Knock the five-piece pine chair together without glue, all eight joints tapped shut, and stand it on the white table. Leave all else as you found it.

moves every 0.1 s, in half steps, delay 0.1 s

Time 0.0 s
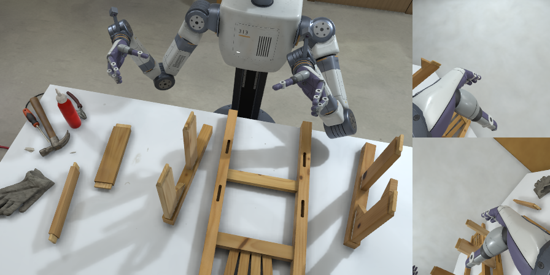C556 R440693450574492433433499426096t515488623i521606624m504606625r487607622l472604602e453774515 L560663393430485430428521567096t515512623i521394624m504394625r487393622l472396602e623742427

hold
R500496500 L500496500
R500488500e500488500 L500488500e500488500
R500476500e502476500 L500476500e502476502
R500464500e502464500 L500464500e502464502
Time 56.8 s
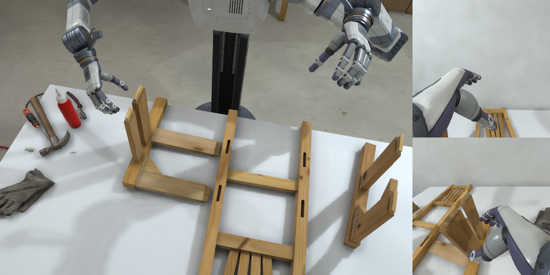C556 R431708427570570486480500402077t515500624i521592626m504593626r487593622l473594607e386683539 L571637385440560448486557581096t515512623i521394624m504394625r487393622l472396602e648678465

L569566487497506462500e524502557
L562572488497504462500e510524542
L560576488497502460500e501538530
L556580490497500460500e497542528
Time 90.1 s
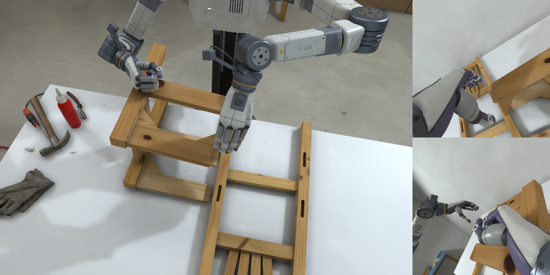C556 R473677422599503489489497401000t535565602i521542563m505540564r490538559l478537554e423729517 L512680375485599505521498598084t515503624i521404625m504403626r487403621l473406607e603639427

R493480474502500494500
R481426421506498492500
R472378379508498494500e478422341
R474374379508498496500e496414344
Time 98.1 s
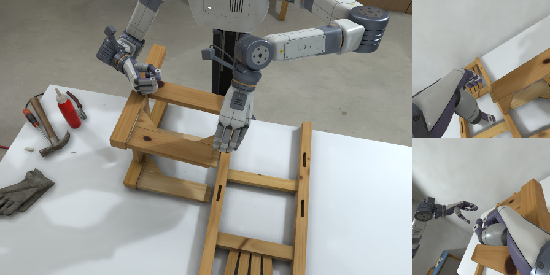C556 R472677420599501490490501401000t535565602i521542563m505540564r490538559l478537554e424728515 L512679375485599505521498598084t515503624i521404625m504403626r487403621l473406607e603638427

R498504498
hold
R493472468
R483414417504500498500
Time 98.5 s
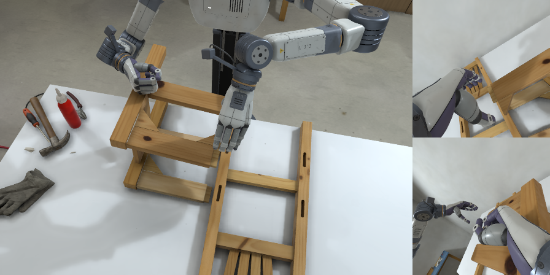C556 R472677420599501490490501401000t535565602i521542563m505540564r490538559l478537554e424728515 L512679375485599505521498598084t515503624i521404625m504403626r487403621l473406607e603638427

R475364377
R478380393502500502500
R492436448
R498550490e493510522
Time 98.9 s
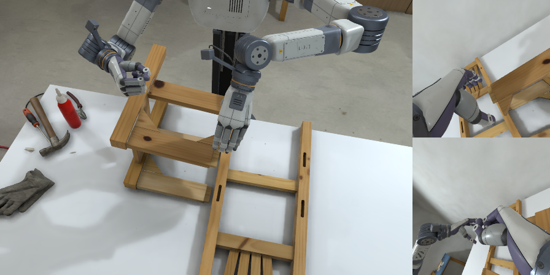C556 R468656400600501491491503400000t535565602i521542563m505540564r490538559l478537554e419714489 L512679375485599505521498598084t515503624i521404625m504403626r487403621l473406607e603638427

R498688504e523572591
R496692504e535574585
R498494500500500498500
R504338508e460434434
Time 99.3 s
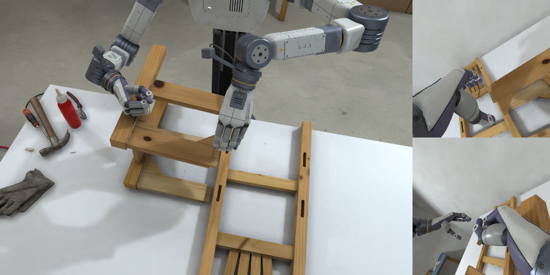C556 R468678399599501490490501401000t535565602i521542563m505540564r490538559l478537554e422721499 L512678376485599505521498598084t515503624i521404625m504403626r487403621l473406607e603638427

R515334577e461460483
R531448643e473518575
R527584623e513570631
R510680554e557588638
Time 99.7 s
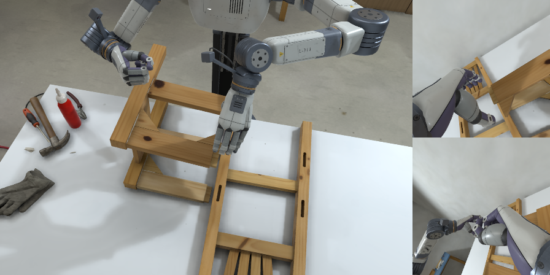C556 R471656413599502490490503401000t535565602i521542563m505540564r490538559l478537554e414716499 L512680374485599506521498598084t515503624i521404625m504403626r487403621l473406607e603638427

R502690506
R500534492
R500396490
R490506492494502490500 L490506490
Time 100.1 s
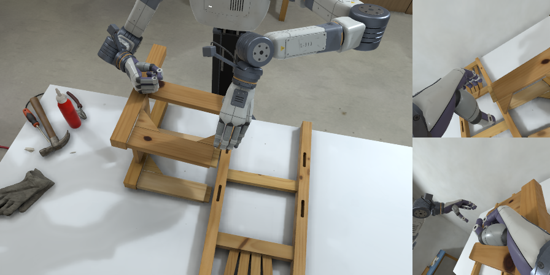C556 R473678421599507490490501401000t535565602i521542563m505540564r490538559l478537554e420725516 L513678376484599505521499598084t515503624i521404625m504403626r487403621l473406607e603638427

hold
R504550510
hold
hold
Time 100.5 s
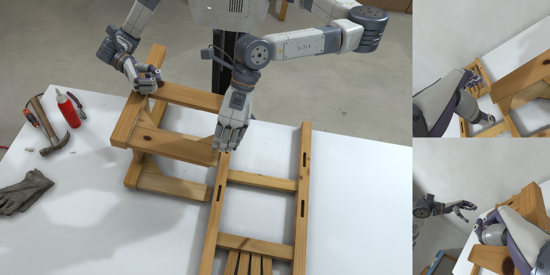C556 R472678420599505489489498401000t535565602i521542563m505540564r490538559l478537554e420726517 L512678376485599505521498598084t515503624i521404625m504403626r487403621l473406607e603638427

R498414494506498494500e478472451
R502336500508498492500
R504364504506498494500
R504466504
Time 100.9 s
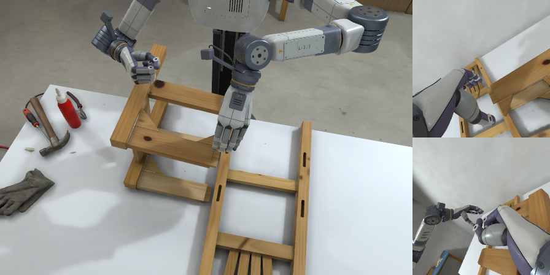C556 R472661420599502490490501400000t535565602i521542563m505540564r490538559l478537554e416720507 L512679375485599505521498598084t515503624i521404625m504403626r487403621l473406607e603638427

R500594502
R496694500
R498684500
R500508500e510506506
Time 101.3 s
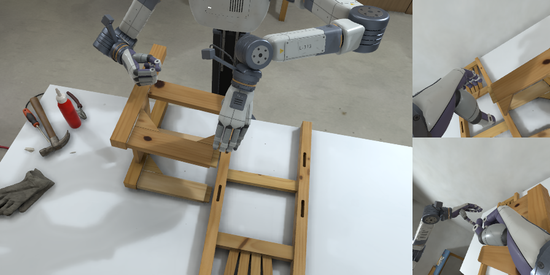C556 R472675420600501491491503400000t535565602i521542563m505540564r490538559l478537554e419725515 L512679375485599505521498598084t515503624i521404625m504403626r487403621l473406607e603638427

R498502494502500498500e500500500 L498504494
R490508488494504492500
R494518496
R498506502500500496500
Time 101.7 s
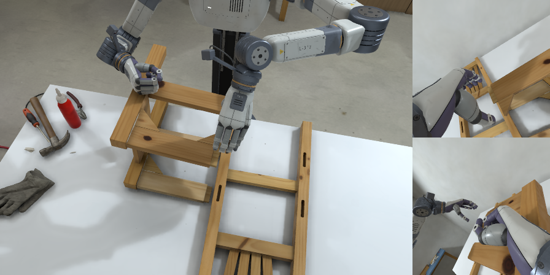C556 R472678420599506490490498401000t535565602i521542563m505540564r490538559l478537554e420725517 L512679375485599506521498598084t515503624i521404625m504403626r487403621l473406607e603638427

hold
hold
hold
R486444443504500492500
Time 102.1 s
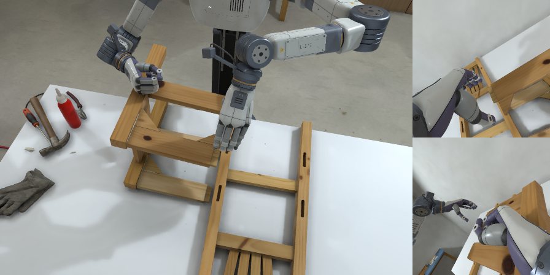C556 R473678421599506490490497401000t535565602i521542563m505540564r490538559l478537554e420725517 L512678375485599505521498598084t515503624i521404625m504403626r487403621l473406607e603637427

R474382389508498488500e492442348
R471348365506498488500e499416320
R483400411
R495468468502500498500
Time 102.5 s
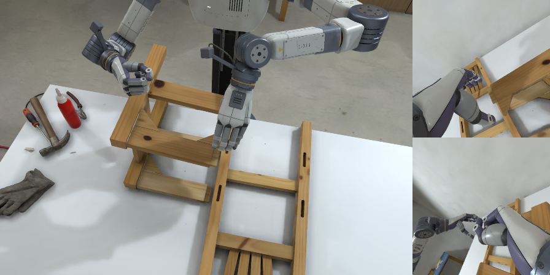C556 R468660403600501491491502400000t535565602i521542563m505540564r490538559l478537554e419715493 L512679375485599505521498598084t515503624i521404625m504403626r487403621l473406607e603637427

R498604500e514540549
R498724504
R498622502
R500392498
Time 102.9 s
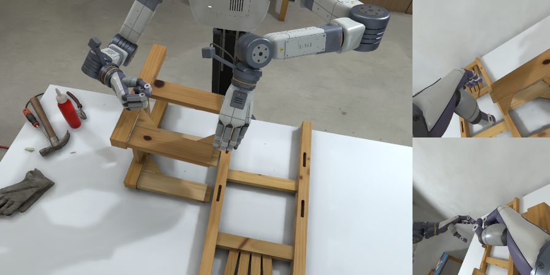C556 R468677399600501491491503400000t535565602i521542563m505540564r490538559l478537554e423720497 L512678376485599505521498598084t515503624i521404625m504403626r487403621l473406607e603637427

R500506494498502496500
L500500498
hold
hold
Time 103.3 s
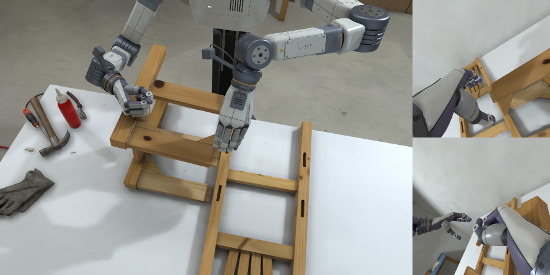C556 R468677398600502490490500400000t535565602i521542563m505540564r490538559l478537554e423721498 L512679375485599505521498598084t515503624i521404625m504403626r487403621l473406607e603637427

hold
R500412500504498496500
R498334504506498498500
R498360506
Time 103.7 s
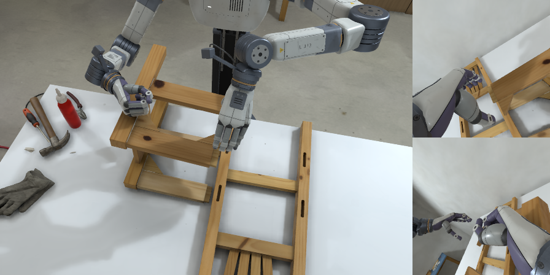C556 R468672398600501491491502400000t535565602i521542563m505540564r490538559l478537554e421719496 L512678375485599505521498598084t515503624i521404625m504403626r487403621l473406607e603637427

R500468506e484482493
R502620502e518552559
R500728500
R498606500
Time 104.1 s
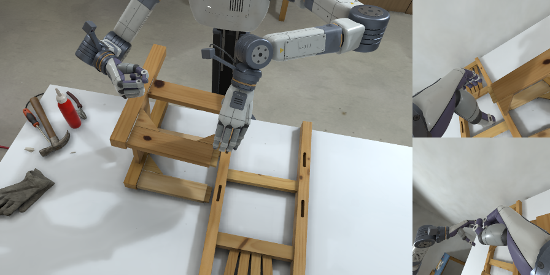C556 R468663399600502491491503400000t535565602i521542563m505540564r490538559l478537554e417714493 L512678375485599505521498598084t515503624i521404625m504403626r487403621l473406607e603637427

R500372500
R496320494e471434425
R498390498
hold
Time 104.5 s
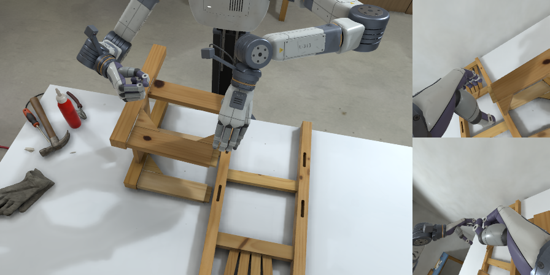C556 R467658399600503491491502400000t535565602i521542563m505540564r490538559l478537554e416711491 L512679375485599505521498598084t515503624i521404625m504403626r487403621l473406607e603637427

hold
hold
hold
hold
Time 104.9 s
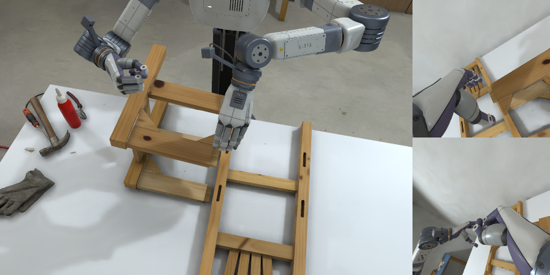C556 R468654400600501491491503400000t535565602i521542563m505540564r490538559l478537554e416710489 L512678376485599505521498598084t515503624i521404625m504403626r487403621l473406607e603637427

R500500496
R500500498
hold
hold
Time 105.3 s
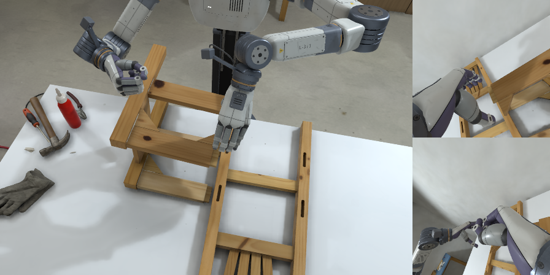C556 R467654399600501491491503400000t535565602i521542563m505540564r490538559l478537554e416710489 L512678375485599505521498598084t515503624i521404625m504403626r487403621l473406607e603637427

R502502512
R517504579498502502500
R533516645498504504500
R527590625
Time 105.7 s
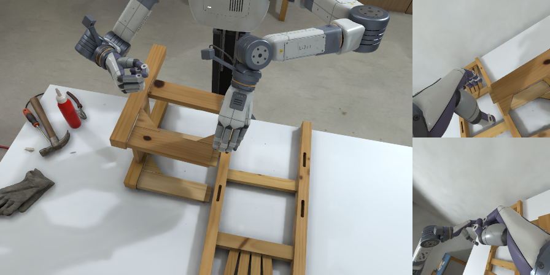C556 R469655405600501491491503400000t535565602i521542563m505540564r490538559l478537554e415712493 L512679375485599505521498598084t515503624i521404625m504403626r487403621l473406607e603637427

R512678556e553584634
R502702506
R500550492
R498504492500500500500
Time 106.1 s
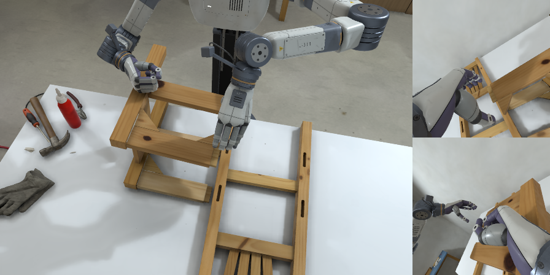C556 R472678422599503488488498401000t535565602i521542563m505540564r490538559l478537554e421726519 L512678376485599505521499598084t515503624i521404625m504403626r487403621l473406607e603637427

L492506492
hold
hold
hold
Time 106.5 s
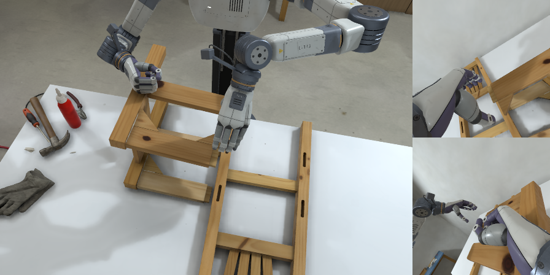C556 R472678421599505488488497401000t535565602i521542563m505540564r490538559l478537554e420725519 L512679375485599505521498598084t515503624i521404625m504403626r487403621l473406607e603637427

hold
hold
R496498498
R492472500
